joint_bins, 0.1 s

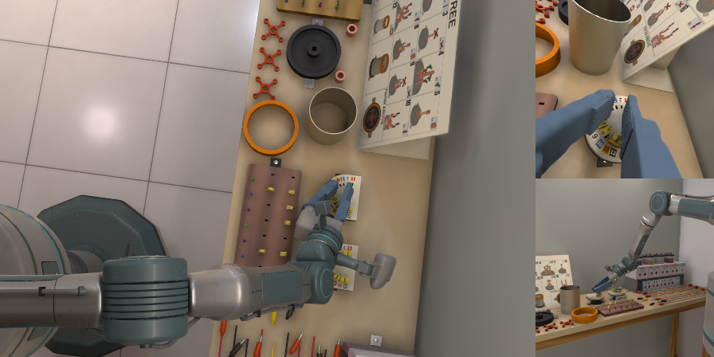R joints -9 70 79 92 45 29, 713 292 81, 26 76 -59, 96 -22 15, 15. Torso joints 381. Base. Camera 559 135 1301, 0 13 -99, 99 13 1

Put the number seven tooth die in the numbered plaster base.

128 129 128 128 128 127 43 128 128 128 128
